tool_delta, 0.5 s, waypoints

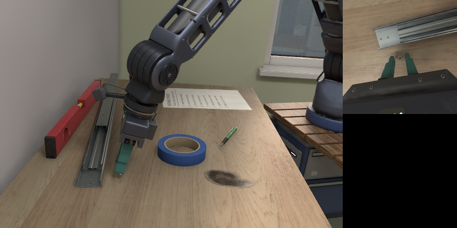R -86 382 656, -28 96 -2, -9 0 100, 27. Camera 410, 2 37 93, 100 -6 0

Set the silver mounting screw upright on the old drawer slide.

R497500510500500500494
